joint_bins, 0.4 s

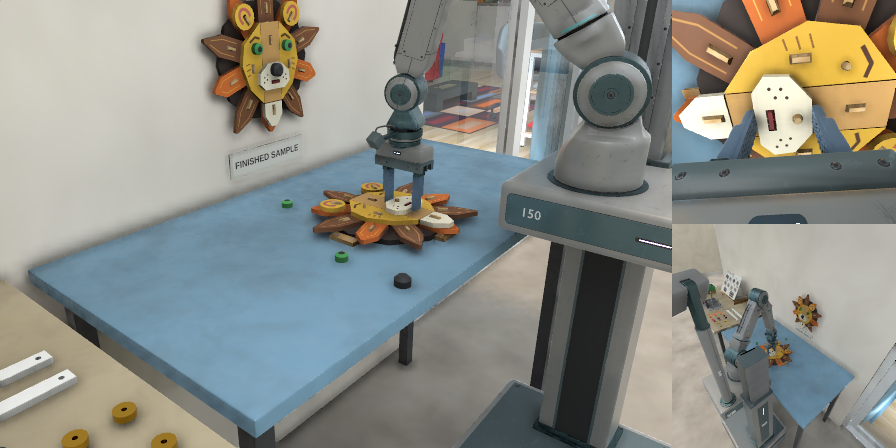R joints 76 32 1 134 -1 14 -73, 152 -344 869, 0 0 -100, -2 -100 0, 57. Torso joints 570. Base. Camera 1110 276 1302, -71 -59 -39, -64 77 -1

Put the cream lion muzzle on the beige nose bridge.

128 130 128 128 129 126 129 108 128 128 128 128
